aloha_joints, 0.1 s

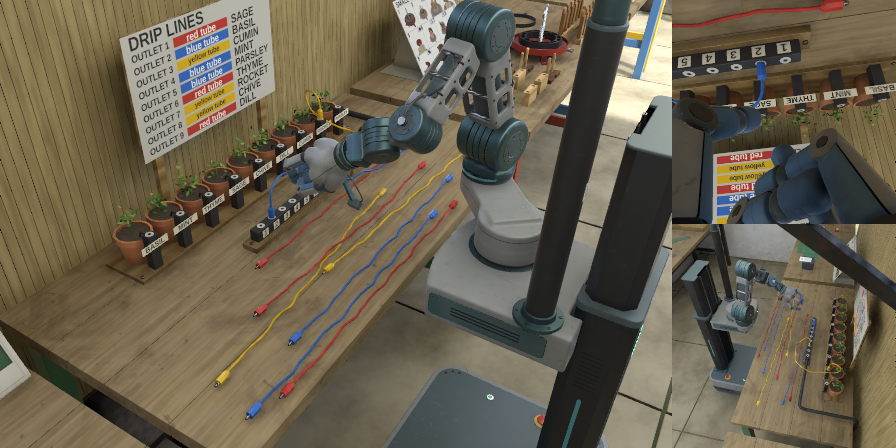R joints 49 -124 12 130 53 11 13, 507 127 198, 81 1 -59, 46 61 64, 20, tips 0 -41 158, -17 0 123, 0 -2 146, 23 0 94. Torso joints 551. Base. Camera -228 1054 916, 46 -68 -58, -83 -55 -1
[0.860, -2.170, 0.204, 2.276, 0.917, 0.188, 0.232, 0.13, 0.000, -0.041, 0.158, -0.017, 0.000, 0.123, 0.000, -0.002, 0.146, 0.023, 0.000, 0.094, 0.551, 0.000, 0.000, 0.000]

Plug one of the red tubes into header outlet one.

[0.830, -2.149, 0.176, 2.272, 0.906, 0.229, 0.466, 0.13, 0.000, -0.042, 0.157, -0.024, 0.000, 0.113, 0.000, -0.001, 0.145, 0.024, 0.000, 0.098, 0.551, 0.000, 0.000, 0.000]
